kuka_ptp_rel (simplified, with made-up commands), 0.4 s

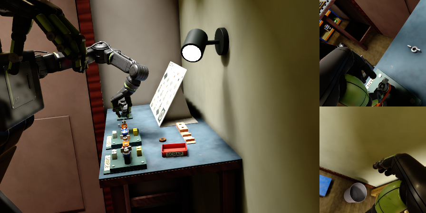R joints 130 74 -88 82 -90 96 -172, 441 -488 417, -1 0 -100, 100 0 -1, 96, tips 15 -12 123, 21 106 124, 4 106 125, -13 107 122, -28 104 102. L joints 98 44 -111 94 114 -106 -146, 387 271 101, 0 1 -100, 97 -26 0, 12, tips 15 -28 124, 16 -66 125, 7 -43 74, -10 -40 66, -21 -39 59. Torso joints 441. Base. Camera 663 -946 459, -8 96 -26, 99 7 -8

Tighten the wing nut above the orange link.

R: PTP_REL {A1 -0.13, A2 0.29, A3 -0.04, A4 0.27, A5 0.02, A6 -0.18, A7 0.00}
L: PTP_REL {A1 -1.49, A2 10.16, A3 2.08, A4 -1.46, A5 11.45, A6 14.29, A7 29.74}
L: GRIP(12.2)
SET_torso({t1 1.7})
